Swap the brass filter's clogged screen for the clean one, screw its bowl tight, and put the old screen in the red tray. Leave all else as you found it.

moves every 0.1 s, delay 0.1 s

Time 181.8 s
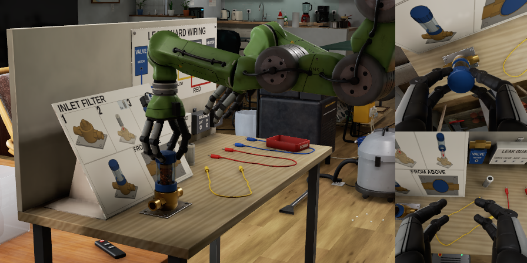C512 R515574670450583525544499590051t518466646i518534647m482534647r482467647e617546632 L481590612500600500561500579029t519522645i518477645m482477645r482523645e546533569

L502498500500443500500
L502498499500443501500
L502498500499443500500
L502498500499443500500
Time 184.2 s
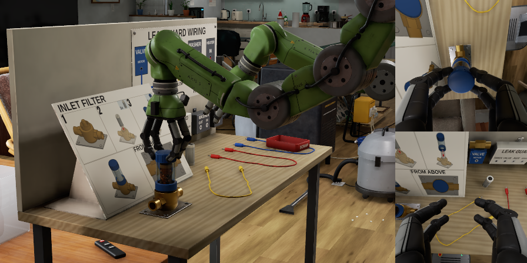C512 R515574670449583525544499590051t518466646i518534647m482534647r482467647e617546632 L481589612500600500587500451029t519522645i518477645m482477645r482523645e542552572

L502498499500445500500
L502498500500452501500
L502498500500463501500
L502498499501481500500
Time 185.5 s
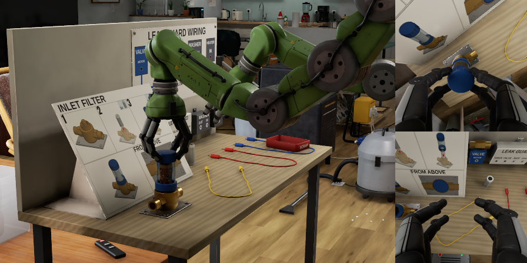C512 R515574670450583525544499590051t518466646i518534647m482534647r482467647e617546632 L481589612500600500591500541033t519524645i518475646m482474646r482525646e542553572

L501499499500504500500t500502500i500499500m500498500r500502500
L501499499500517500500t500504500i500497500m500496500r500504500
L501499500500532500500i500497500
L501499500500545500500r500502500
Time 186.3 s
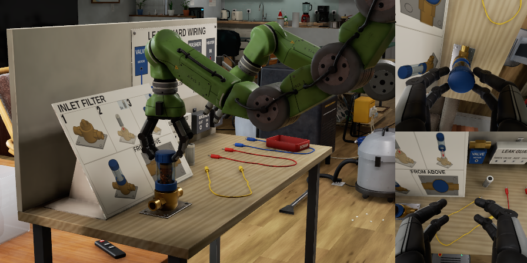C512 R515574670449583525544499590051t518466646i518534647m482534647r482467647e617546632 L481589612500600500588500452045t519530646i518470646m482469646r482531646e542552571

L501499499500557500500i500499500m500499500
L501499500500556500500
L501499500500557500500
L501499499500557500500
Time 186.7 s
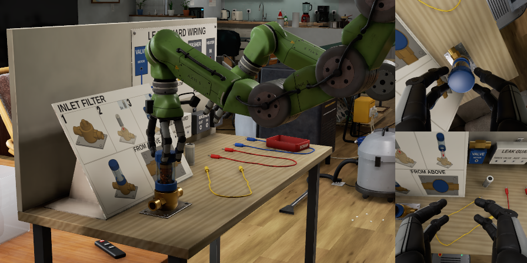C512 R515574670449583525544499590051t518466646i518534647m482534647r482467647e617546632 L481589612500600500524500403047t518532647i518469647m482469647r482531647e543549571

L501499499500557500500
L501499499500557500500
L501499500500556500500
L502499499500556500500
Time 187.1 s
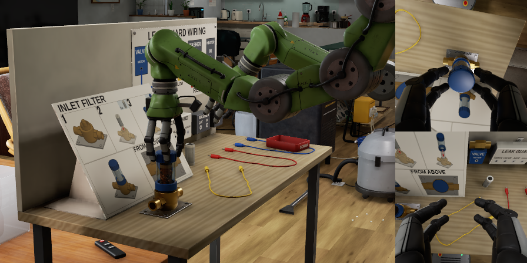C512 R515574670449583525544499590051t518466646i518534647m482534647r482467647e617546632 L481589612501600500454500411047t518532647i518468647m482468647r482531647e543548571

L501499500501557500500
L501499500501557500500
L501499499500557500500
L502499499500556501500
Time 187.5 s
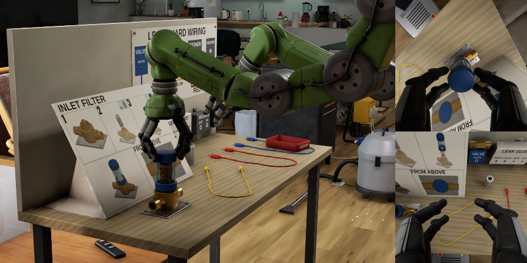C512 R515574670449583525544499590051t518466646i518534647m482534647r482467647e617546632 L481589612501600500401501484047t518532647i518468647m482468647r482531647e544544570

L501499499500556501500
L501499500500557500500
L501499500500557500500
L501499500500557500500
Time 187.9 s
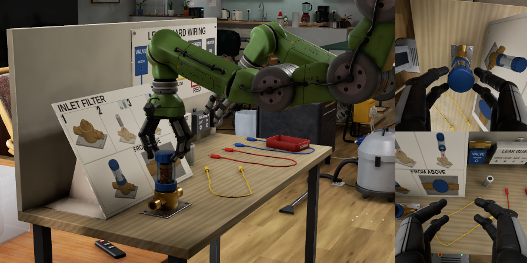C512 R515574670449583525544499590051t518466646i518534647m482534647r482467647e617546632 L481589612500600499421501561047t518532647i518468647m482468647r482531647e544541570

L501499499500557500500
L501499499500557500500
L501499499501556500500
L501499499501556500500
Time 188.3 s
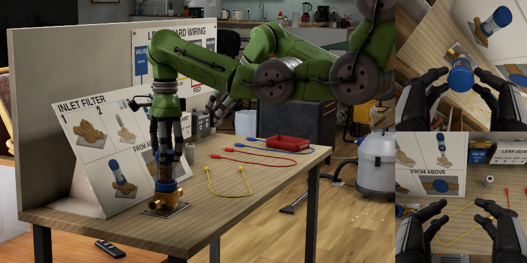C512 R515574670449583525544499590051t518466646i518534647m482534647r482467647e617546632 L481589612500600499481501598047t518532647i518468647m482468647r482531647e545538570

L501499499500557500500
L501499500500557500500
L502499500500556500500
L501499499500550500500
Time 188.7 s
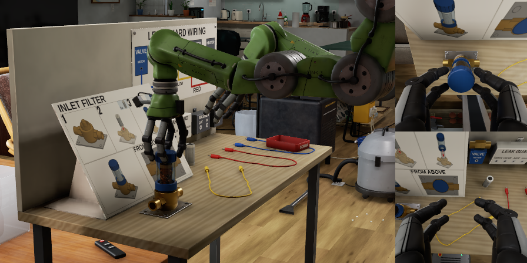C512 R515574670449583525544499590051t518466646i518534647m482534647r482467647e617546632 L481589612500600500559500581047t518532647i518468647m482468647r482531647e545535570

L501500499501541500500
L501499500501524500500
hold
L501499500500501500500
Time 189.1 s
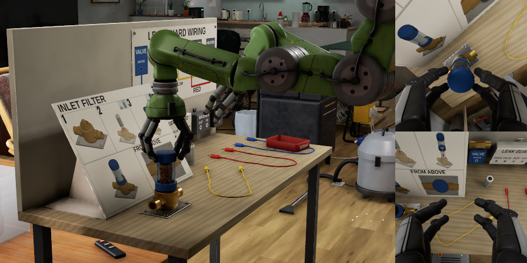C512 R515574670449583525544499590051t518466646i518534647m482534647r482467647e617546632 L481589612500600500594500535047t518532647i518468647m482468647r482531647e546532569

hold
Lt500497500i500503500m500503500r500497500
L501499499t500491500i500509500m500509500r500492500
Lt500494500i500505500m500506500r500495500
Lt500493499i500510498m500510498r500490498
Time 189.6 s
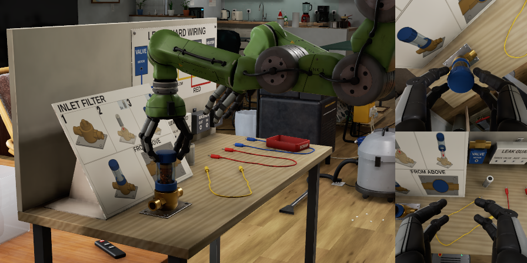C512 R515574670449583525544499590051t518466646i518534647m482534647r482467647e617546632 L481589612500600500594500534037t518526647i518473647m482473647r482527647e546532569

Lt500487495i500520493m500521493r500479493
Lt500479491i500531487m500531487r500469487
L501499499500498500500t500479491i500531486m500531486r500469486
L501498499500484500500t500480492i500530487
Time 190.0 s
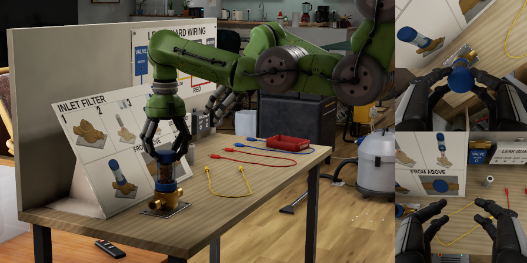C512 R515574670450583525544499590051t518466646i518534647m482534647r482467647e617546632 L481589612500600500594500535030t518523645i518477646m482476646r482523646e546532569

L501498499500468500500m500530487
L501498500500454501500r500470487
L502498499500447501500
L502498499500444500500
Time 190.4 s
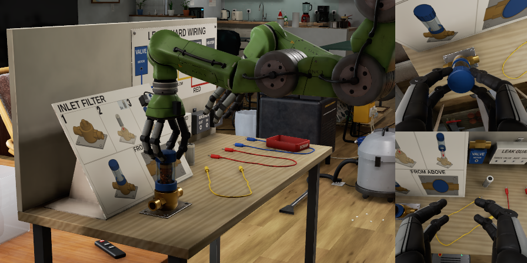C512 R515574670450583525544499590051t518466646i518534647m482534647r482467647e617546632 L481589612500600500566500575030t519522645i518477646m482476646r482523646e546534569

L501498500500443500500
L501498500500443500500
L502498499500443500500
L501498499500443500500
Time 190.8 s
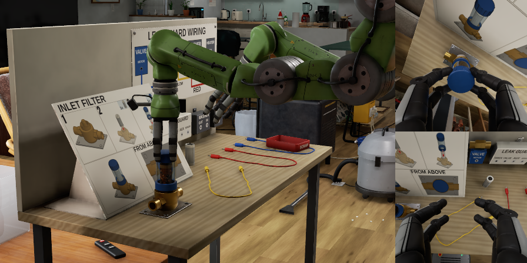C512 R515574670449583525544499590051t518466646i518534647m482534647r482467647e617546632 L481589612500600500490500599030t519522645i518477646m482477646r482523646e545538569

L501498500499443500500
L502498500499443500500
L502498500500443500500
L501498500500442500500
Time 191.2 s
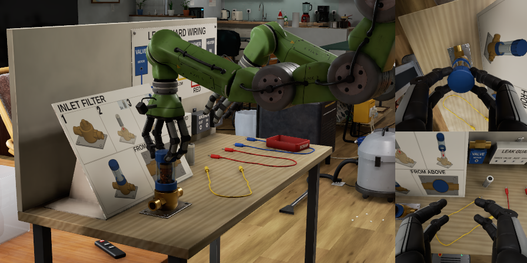C512 R515574670450583525544499590051t518466646i518534647m482534647r482467647e617546632 L481589612500600500420500560030t519522645i518477646m482477646r482523646e544541570

L501498500500442500500
L502498500500443500500
L501498500500443500500
L501498500500443500500
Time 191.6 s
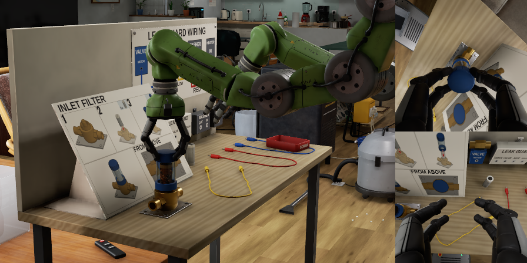C512 R515574670450583525544499590051t518466646i518534647m482534647r482467647e617546632 L481589612500600500404500471030t519522645i518477646m482477646r482523646e544546570

L501498500500443500500
L501498500500443500500
L501498500500443500500
L501498500500443500500
